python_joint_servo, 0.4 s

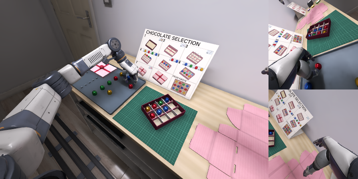R joints 112 72 -77 117 -95 91 -136, 476 -319 272, 0 0 -100, 100 0 0, 96, tips 15 -12 123, 21 106 124, 4 106 125, -13 107 122, -28 104 102. L joints 73 35 -62 67 104 -87 -68, 614 178 47, 1 1 -100, 12 99 1, 18, tips 15 -24 124, 15 -71 125, 6 -43 74, -10 -40 66, -21 -39 60. Torso joints 570. Base. Head 15 44. Camera 129 22 483, 69 19 -70, 26 -96 0
right.servo_j([1.953, 1.265, -1.341, 2.049, -1.650, 1.588, -2.367])
right.gripper.move(0.096)
right.move_thumb(0.015, -0.012, 0.123)
right.move_index(0.021, 0.106, 0.124)
right.move_middle(0.004, 0.106, 0.125)
right.move_ring(-0.013, 0.107, 0.122)
right.move_little(-0.028, 0.104, 0.102)
left.servo_j([1.273, 0.603, -1.083, 1.163, 1.808, -1.515, -1.188])
left.gripper.move(0.018)
left.move_thumb(0.015, -0.024, 0.124)
left.move_index(0.015, -0.071, 0.125)
left.move_middle(0.006, -0.043, 0.074)
left.move_ring(-0.010, -0.040, 0.066)
left.move_little(-0.021, -0.039, 0.060)
torso.move(0.570)
base.move(0.000, 0.000, 0.000)
head.move(0.268, 0.773)

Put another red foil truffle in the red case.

right.servo_j([1.954, 1.264, -1.340, 2.048, -1.650, 1.589, -2.367])
left.servo_j([1.257, 0.601, -1.115, 1.143, 1.822, -1.484, -1.218])
left.move_index(0.015, -0.070, 0.125)
left.move_middle(0.006, -0.044, 0.074)
left.move_ring(-0.010, -0.040, 0.065)
